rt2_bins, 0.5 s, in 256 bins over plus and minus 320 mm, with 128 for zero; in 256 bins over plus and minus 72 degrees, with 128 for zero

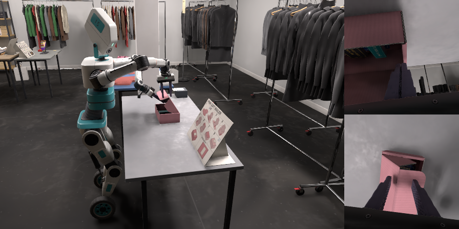R 533 -59 995, 8 7 -99, -100 -2 -8, 50. L 534 120 886, 79 3 -62, -5 100 -2, 2. Base. Camera 193 -1927 1628, 19 90 -38, 98 -20 1

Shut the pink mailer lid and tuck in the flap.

0 132 128 120 128 133 128 155 128 128 128 128 128 128 255 128 128 128
